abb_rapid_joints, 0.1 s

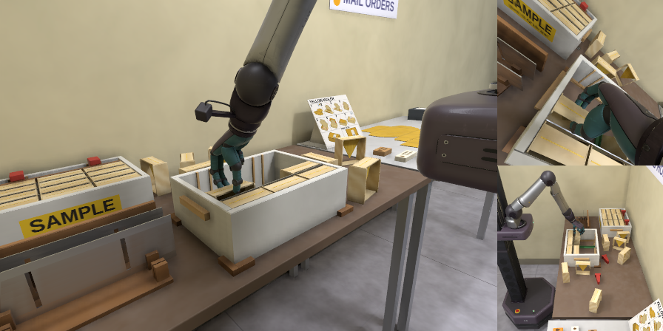R joints -4 50 22 110 70 -25 -60, 514 165 908, -12 1 -99, 99 -1 -12, 35, tips 15 21 124, 24 71 125, 6 70 125, -10 43 56, -22 41 51. Torso joints 797. Base. Camera 19 496 1145, 75 -59 -31, -63 -78 -5
MoveAbsJ [-3.7,49.9,22.2,110.0,69.7,-25.0,-59.6], vmax, fine, tool0;
g_MoveTo 34.5;
Set_thumb [15.0,20.9,124.1];
Set_index [23.7,70.5,125.1];
Set_middle [6.0,70.3,124.9];
Set_ring [-9.9,43.3,55.6];
Set_little [-21.9,41.5,50.9];
Set_torso [796.8];
Set_base [0.0,0.0,0.0];

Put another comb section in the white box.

MoveAbsJ [-3.8,49.6,22.2,110.2,70.2,-24.8,-59.9], vmax, fine, tool0;
g_MoveTo 20.7;
Set_thumb [16.0,20.9,124.1];
Set_index [23.7,69.5,125.1];
Set_middle [6.0,69.3,124.9];
Set_ring [-10.0,42.7,55.8];
Set_little [-21.5,41.5,50.9];
Set_base [0.1,-0.1,0.0];
